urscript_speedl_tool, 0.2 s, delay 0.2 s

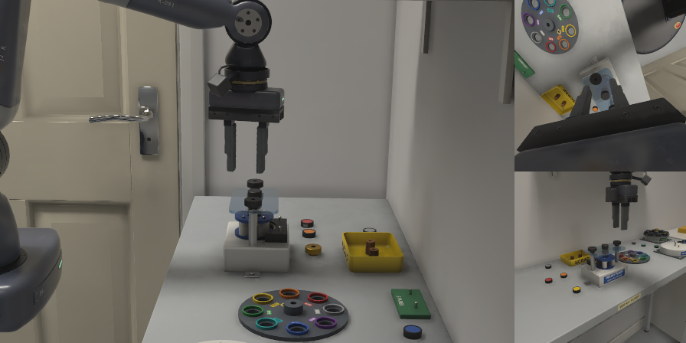R -15 309 1183, -1 100 -1, -98 -1 20, 36. Camera 1340, 0 26 97, 100 -1 0

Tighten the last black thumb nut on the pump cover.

speedl(in_tool([0.008, 0.091, -0.041, 0.01, 0.00, -0.59]), a=5)
rq_move(171)
